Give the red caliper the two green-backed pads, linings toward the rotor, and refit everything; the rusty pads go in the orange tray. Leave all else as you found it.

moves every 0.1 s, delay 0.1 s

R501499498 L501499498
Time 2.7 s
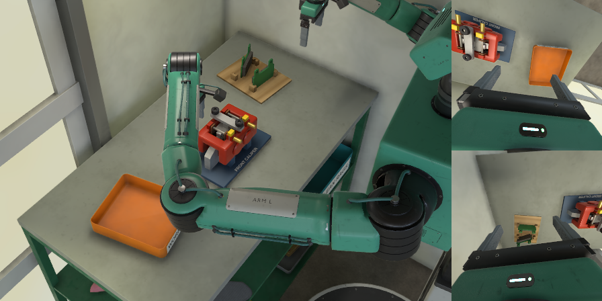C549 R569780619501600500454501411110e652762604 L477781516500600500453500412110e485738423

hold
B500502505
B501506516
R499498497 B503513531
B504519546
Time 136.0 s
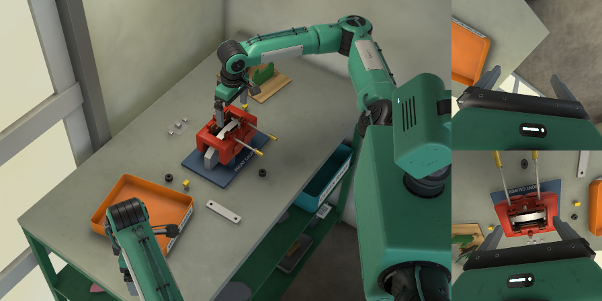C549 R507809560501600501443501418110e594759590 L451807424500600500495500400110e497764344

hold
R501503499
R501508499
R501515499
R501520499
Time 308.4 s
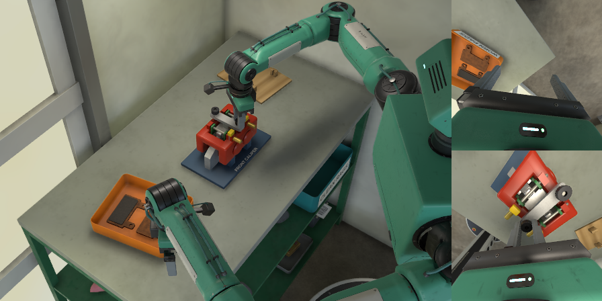C549 R513815556500600501474499596023e586762612 L470807437500600500504500400110e523764361

R502499498500556500500
R502499498500556501500
R502499498500556501500
R502499498499556501500
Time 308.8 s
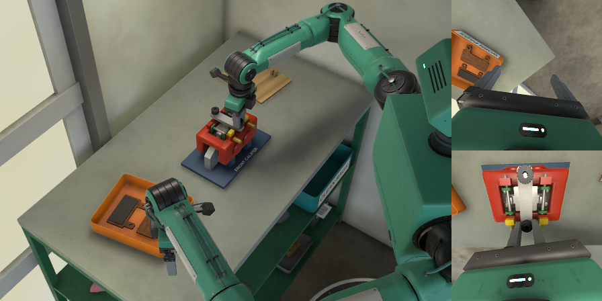C549 R513815556500600501562499578023e586763612 L470807437500600500504500400110e523764361

R502499498499556501500e499499500
R502499498499555501500
R502499498499555501500
R502499498499556501500
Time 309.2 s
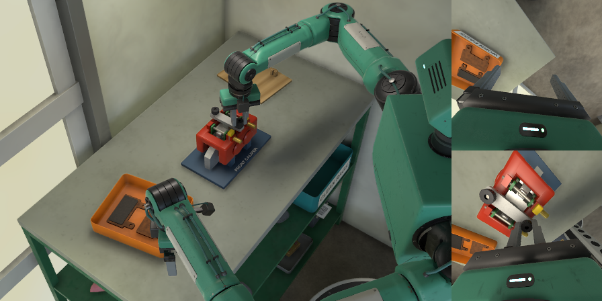C549 R513815556501600501600499507023e586763612 L470807437500600500504500400110e523764361

R501499498500556501500
R501499498500556501500
R501499498500556502500
R501499498500556502500e501499501
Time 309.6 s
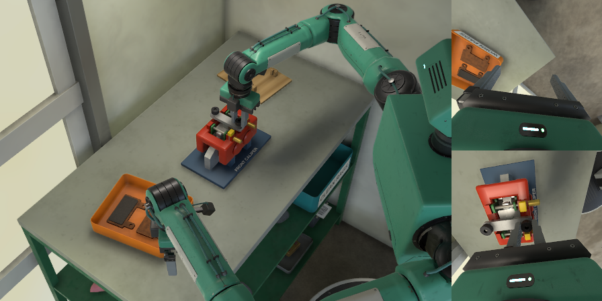C549 R513815556501600501572500430023e586764612 L470807437500600500504500400110e523764361

R501499498500555502500
R501499498500555501500
R501499498500556501500
R501499498500556501500
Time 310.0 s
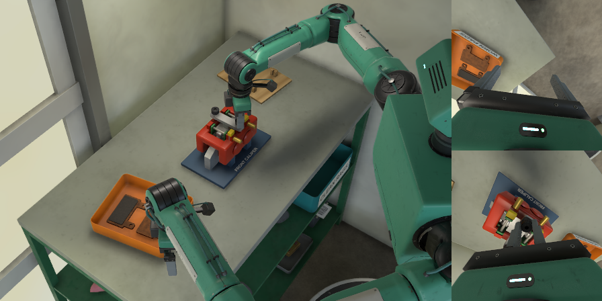C549 R513815556501600501496501400023e586764612 L470807437500600500504500400110e523764361

R501499499500556501500
R501499499500556501500
R501499499500556501500e499499500
R501499499500555501500
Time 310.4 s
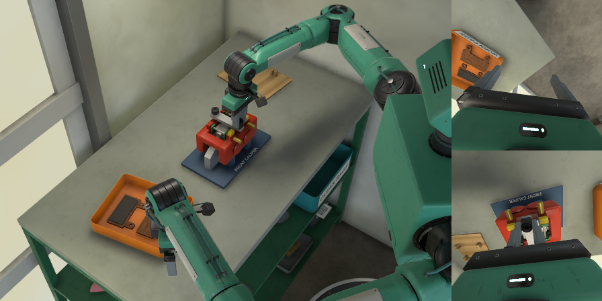C549 R513815556501600501423501436023e586764612 L470807437500600500504500400110e523764361

R501499499500555501500
R501499499501555501500
R501499499501555501500
R501499499500556502500
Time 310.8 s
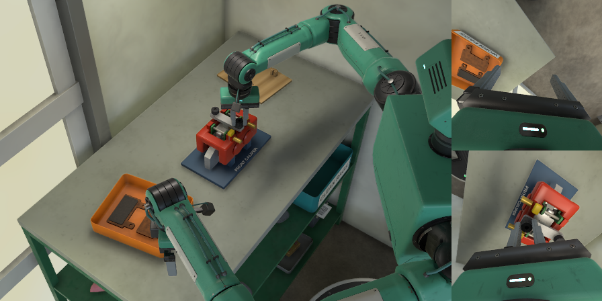C549 R513815556501600501401501514023e586764612 L470807437500600500504500400110e523764361

R501499499500552501500
R502499499501532501500
R502499499501511501500
hold
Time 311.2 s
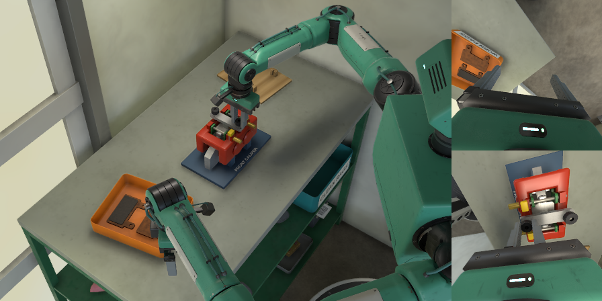C549 R513815556501600501419500559023e586765612 L470807437500600500504500400110e523764361

hold
R502499499500500501510
hold
hold
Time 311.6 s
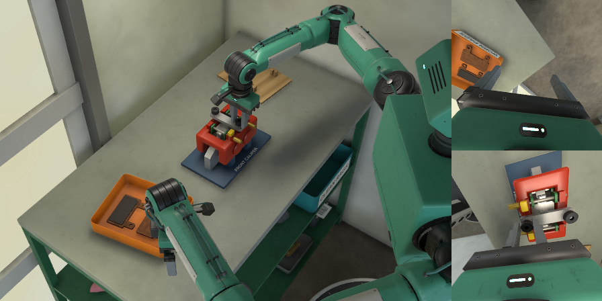C549 R513815556500600500420500560033e586764612 L470807437500600500504500400110e523764361

hold
R500499499501487500500
R500499499501465500500e496498499
R501499499501450500500
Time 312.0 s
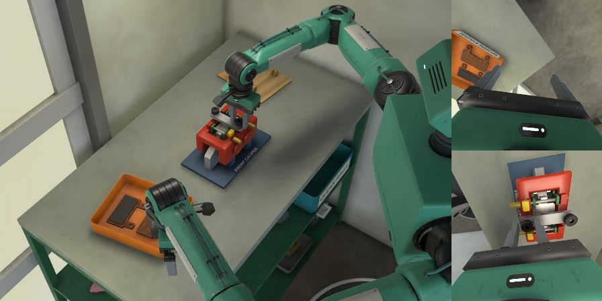C549 R513815556500600501412500547033e586765612 L470807437500600500504500400110e523764361

R502498499500445500500
R501499499500444499500
R501499499501445499500
R501499499501445500500
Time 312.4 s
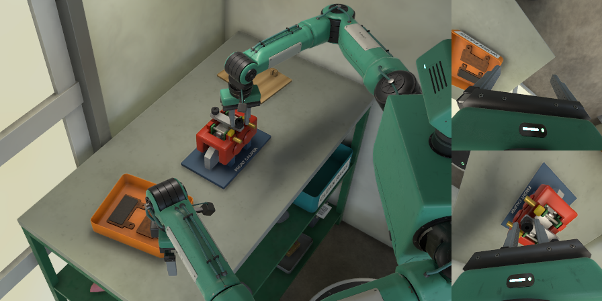C549 R513815556500600501409501458033e586764612 L470807437500600500504500400110e523764361

R501498499500445500500
R501498499500445500500
R501499499501445500500
R501499499501444499500e497497500
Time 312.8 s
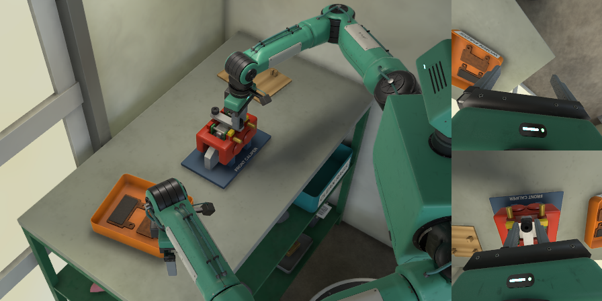C549 R513815556500600501470501405033e586764612 L470807437500600500504500400110e523764361

R501499499501444499500
R501498499500445500500
R502499499500445500500
R501499499501445500500
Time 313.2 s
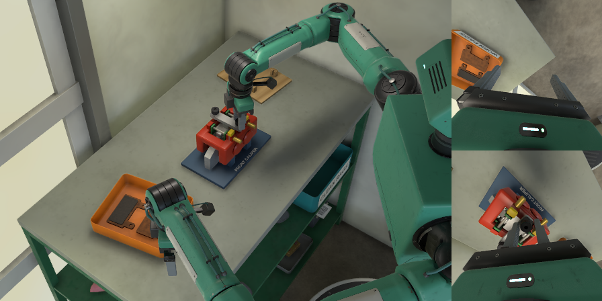C549 R513815556500600501542501409033e586763612 L470807437500600500504500400110e523764361

R501499499501445500500
R501498499501444499500
R501498499500444499500
R501499499500445500500
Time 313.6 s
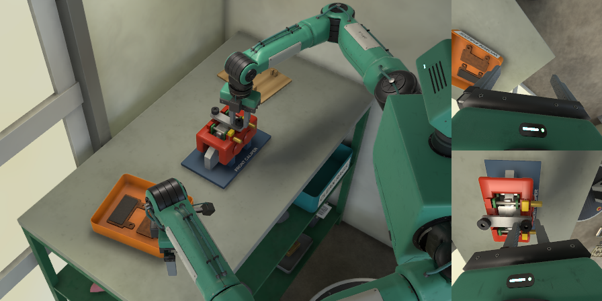C549 R513815556500600501596500470033e586763612 L470807437500600500504500400110e523764361

R501499500501445500500
R501498499501445500500
R501498499500445500500
R501499499500445500500
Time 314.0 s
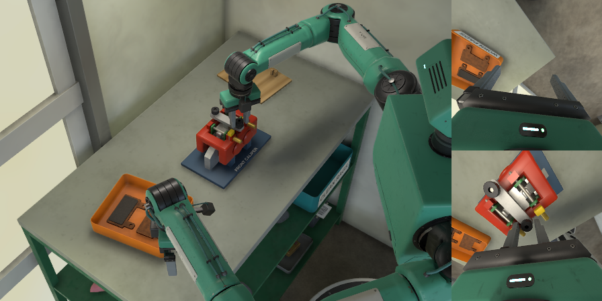C549 R513815556500600501580499559033e586763612 L470807437500600500504500400110e523764361

R501499499501445500500e498498500
R501499499501445500500
R501498499500444500500
R501499499500444499500
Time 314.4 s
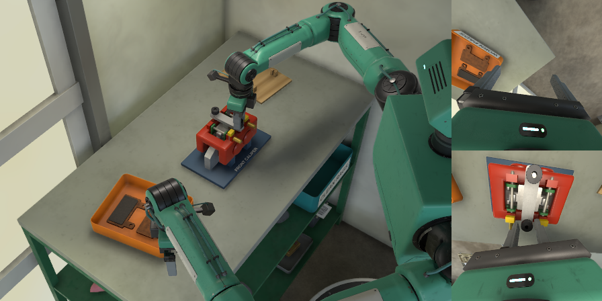C549 R513815556500600501520499598033e586762612 L470807437500600500504500400110e523764361

R501499499501445500500
R501499499500458500500
R501498499500479500500
hold
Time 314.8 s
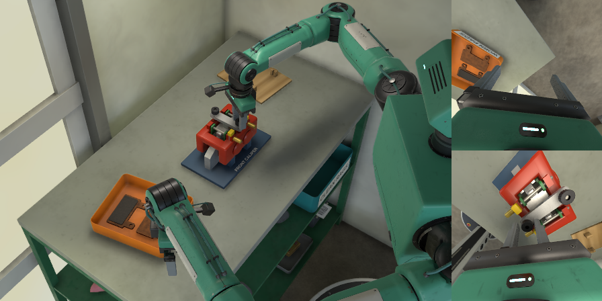C549 R513815556500600501452499588033e586762612 L470807437500600500504500400110e523764361

R501499499
R501499499500501500467
hold
hold
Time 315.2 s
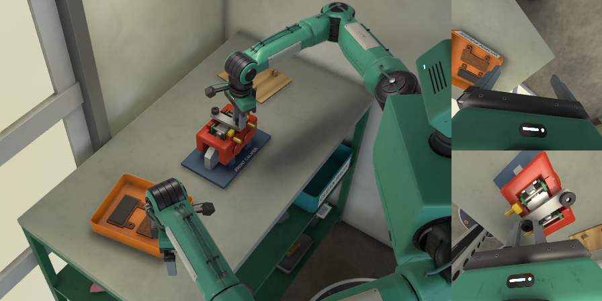C549 R513815556500600501452499588023e586762612 L470807437500600500504500400110e523764361

hold
R502499499500512500500
R502499499500534500500
R502499499500550500500
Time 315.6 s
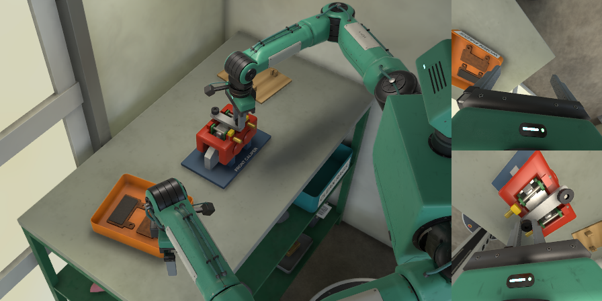C549 R513815556500600501465499594023e586762612 L470807437500600500504500400110e523764361

R502499498500555501500e497499499
R502499498500555501500
R502499498499555501500
R502499498499556501500
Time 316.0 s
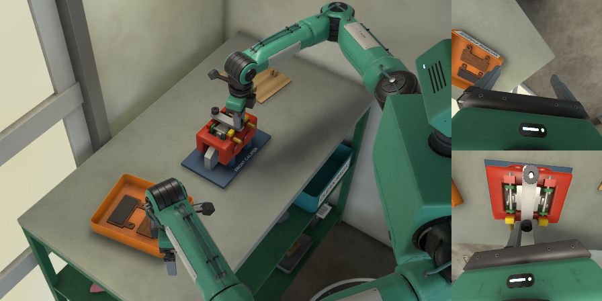C549 R513815556500600501544499590023e586762612 L470807437500600500504500400110e523764361

R502499498500556501500
R502499498499555501500
R501499498499555501500
R501499498499555501500
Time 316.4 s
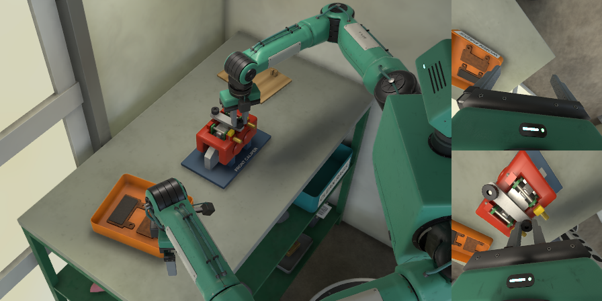C549 R513815556500600501599499517023e586763612 L470807437500600500504500400110e523764361

R501499498499555501500e499499500
R501499498499555501500
R501499498500556501500
R501499498500556502500
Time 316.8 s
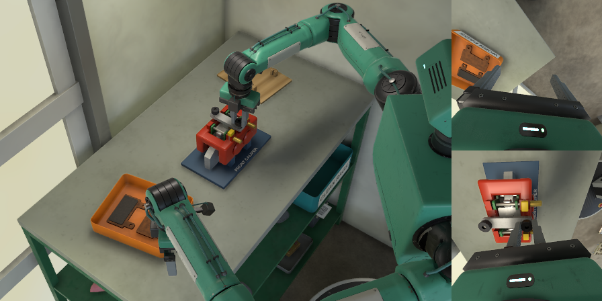C549 R513815556501600501585500447023e586763612 L470807437500600500504500400110e523764361

R501499498500555502500
R501499498500555502500
R501499498500555501500
R501499499500555501500
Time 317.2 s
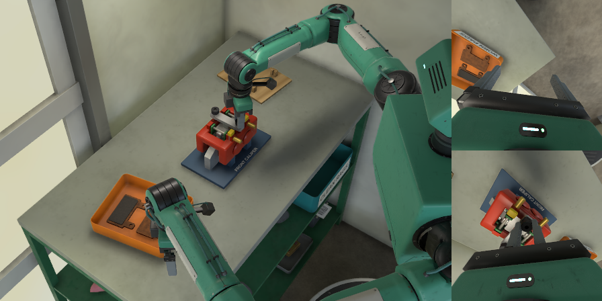C549 R513815556501600501506501400023e586764612 L470807437500600500504500400110e523764361

R501499499500555501500e499498500
R501499499500555501500
R501499499500556501500
R501499499500555501500
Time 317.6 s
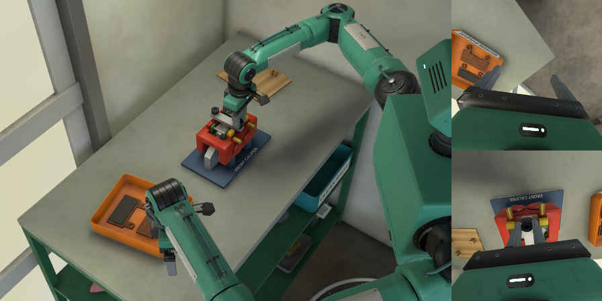C549 R513815556501600501438501421023e586763612 L470807437500600500504500400110e523764361

R501499498500555501500
R501499499501556501500
R501499499501556501500
R501499499500555501500
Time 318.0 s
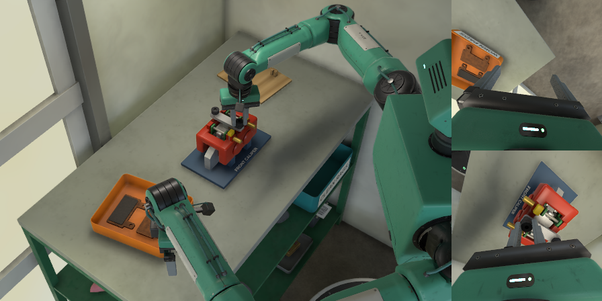C549 R513815556501600501400501504023e586764612 L470807437500600500504500400110e523764361

R501499499500555501500
R501499499501543501500e498498500
R501499499501520501500
R501499499501505501500
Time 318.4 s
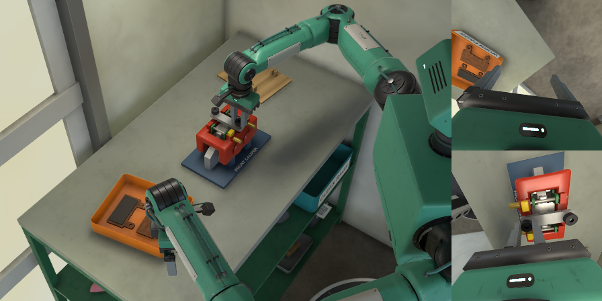C549 R513815556501600501419500559023e586764612 L470807437500600500504500400110e523764361

hold
hold
R502499499501500501510
hold
hold
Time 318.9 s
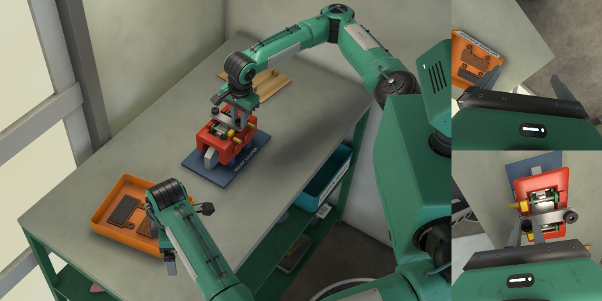C549 R513815556501600501420500560033e586763612 L470807437500600500504500400110e523764361

R501499499
R500499499500487500500
R500499499500465500500
R501499499500450500500
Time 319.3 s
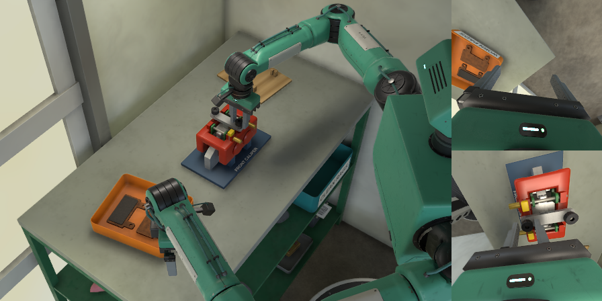C549 R513815556500600501412500547033e586764612 L470807437500600500504500400110e523764361

R502498499500446500500
R501498499501445500500
R501499499501444500500
R501499499500445500500
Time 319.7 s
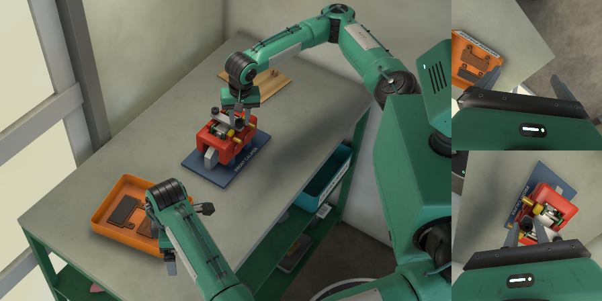C549 R513815556500600501405500468033e586764612 L470807437500600500504500400110e523764361

R501498499500445499500
R501498499501445499500
R501499499501445500500
R501499499500445500500
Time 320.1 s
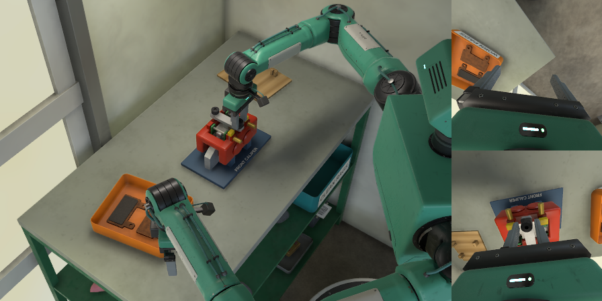C549 R513815556500600501461501408033e586764612 L470807437500600500504500400110e523764361

R501499499500445500500e497497499
R501499500501445500500
R501498500501445500500
R501498499501444500500
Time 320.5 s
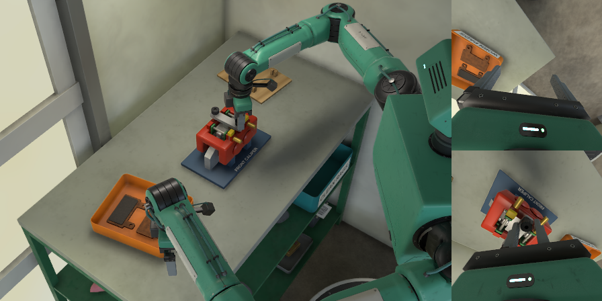C549 R513815556500600501532501405033e586763612 L470807437500600500504500400110e523764361

R501499498500444500500
R501499498500445499500
R501499499501445499500
R501499499501445500500
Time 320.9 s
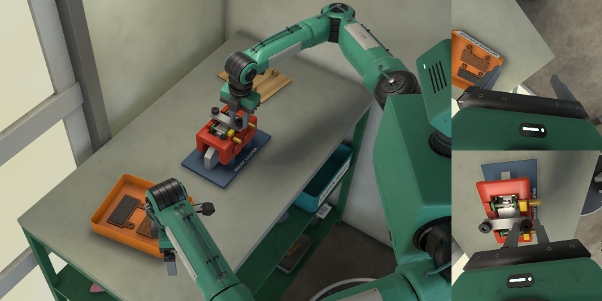C549 R513815556500600501595500470033e586763612 L470807437500600500504500400110e523764361

R502499499501445500500
R502498500500445500500
R501498500500444500500e499498500
R501499499501445500500
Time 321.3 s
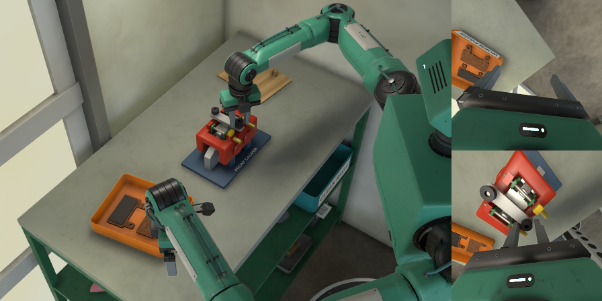C549 R513815556500600501591499542033e586763612 L470807437500600500504500400110e523764361

R501499499501445500500
R501499499500445500500
R501498499500444500500
R501498499501445500500
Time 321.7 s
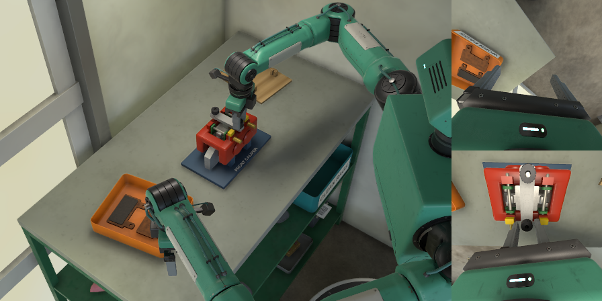C549 R513815556500600501520499598033e586762612 L470807437500600500504500400110e523764361

R501499499501445500500
R501499499500457499500e496497499
R501499499500479500500
hold
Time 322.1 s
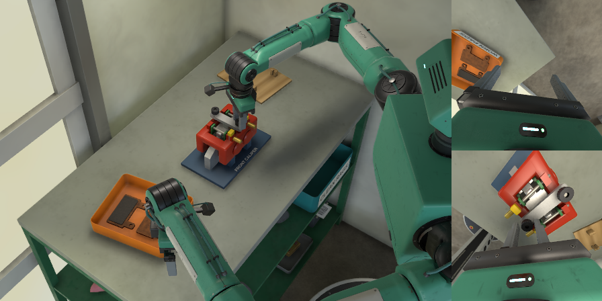C549 R513815556500600501456499590033e586762612 L470807437500600500504500400110e523764361

R502499499500500500500
R501498499500500500467
hold
hold
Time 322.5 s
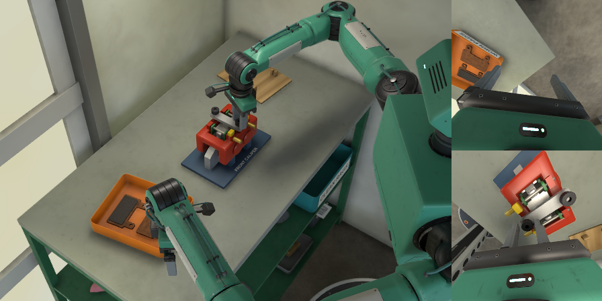C549 R513815556500600501451499587024e586761612 L470807437500600500504500400110e523764361

hold
R501499498500513500500
R501499498500535500500
R501499498500550500500
